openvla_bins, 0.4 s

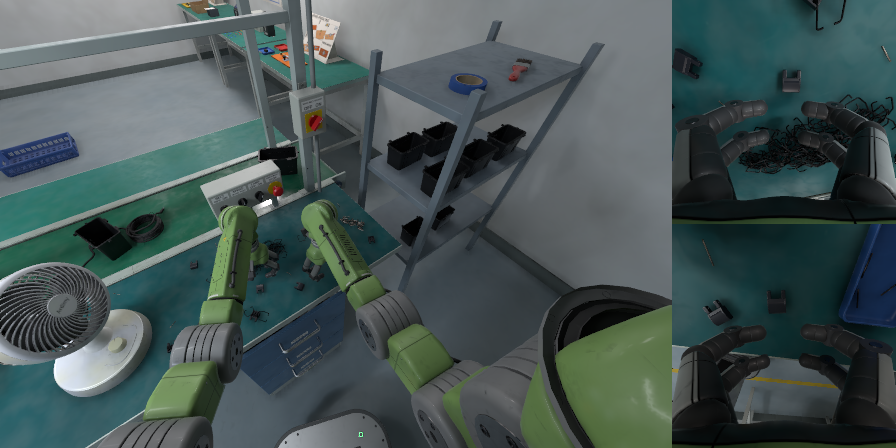R -40 147 863, 0 66 75, 71 -53 47, 33, tips 18 -25 131, 18 24 131, -18 24 131, -18 -24 130. L -244 160 851, 0 66 75, -98 15 -13, 33, tips 18 24 131, 18 -24 131, -18 -24 130, -18 24 131. Base. Head -14 49. Camera 1538, 0 -66 -75

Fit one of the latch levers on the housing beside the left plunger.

117 141 147 127 126 125 68 128 128 128 128 128 128 128 128 128 128 128 128 123 150 140 128 127 127 65 128 128 128 128 128 128 128 128 128 128 128 128 128 128 128 128 128
